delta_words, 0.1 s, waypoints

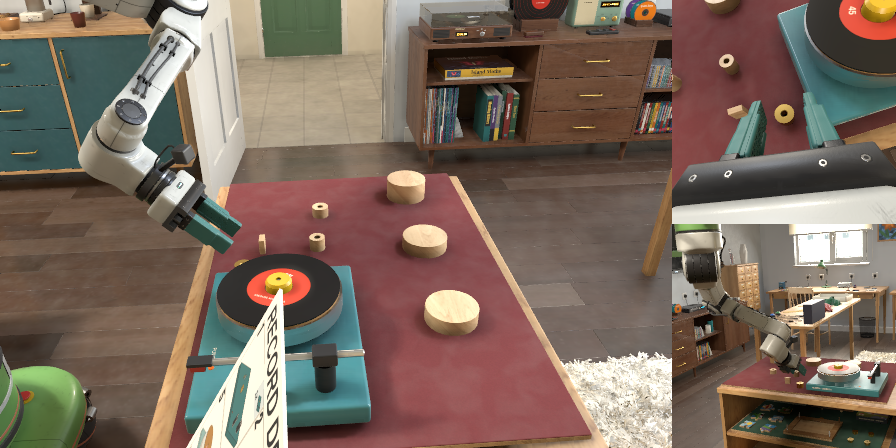R -192 472 794, 75 65 -9, -11 0 -99, 44. Base. Camera 562, -1 50 87, 100 3 0

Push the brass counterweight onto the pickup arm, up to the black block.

R left 1 down 13 away 4 tipaway 0 B500500500
